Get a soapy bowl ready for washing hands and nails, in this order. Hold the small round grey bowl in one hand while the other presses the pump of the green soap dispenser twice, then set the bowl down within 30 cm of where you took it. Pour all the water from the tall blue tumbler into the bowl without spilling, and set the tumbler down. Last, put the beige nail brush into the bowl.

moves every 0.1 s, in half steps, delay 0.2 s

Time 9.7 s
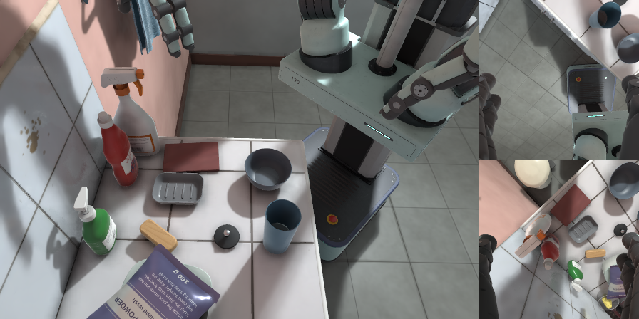C552 R461582390500600500571500429152t500408677i515590678m485590678e511541458 L573578315500600500429500571152t500592677i515409678m485409678e639527371

hold
R499502497499498502500t500504500i500497500m500497500 L501504504502502501500t500496500i500504500m500504500
R498504493499494502500t500507500i500493500m500493500 L501510511503506503500t500497501i500502501m500502501
R495510482501488504500t500509500i500490500m500490500 L501522523504512508500t500490504i500508503m500508503
R492516472500480508500t500510500i500490500m500490500 L503534537507518513500t500498500i500502500m500502500
R490524459498470512500t500509500i500490500m500490500 L501550551509526518500t500496501i500503501m500503501
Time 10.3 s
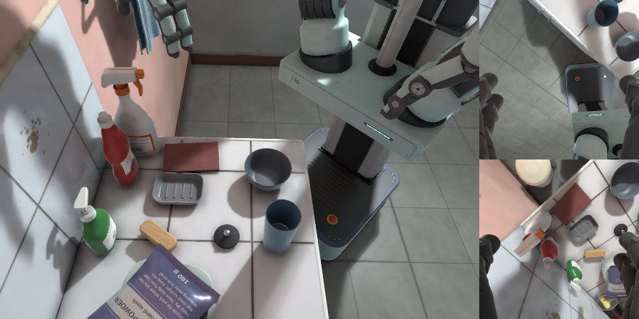C552 R460583388498600500574501432145t500416677i515582679m485582679e511541457 L573581318498600502433497574152t500587678i515413679m485413679e642527372

R486532450497464516500t500507499i500490499m500490499 L498562562509532524500t500489502i500508502m500508502
R483538440498456520500t500506499i500490499m500490499 L490572566510536528500t500502498i500499498m500499498
R481540433497450522500t500506500i500490500m500490500 L484578566509540532500t500499500i500501500m500501500
R480542429497448522500t500507500i500495500m500495500 L476582564508540534500t500508497i500495498m500495498
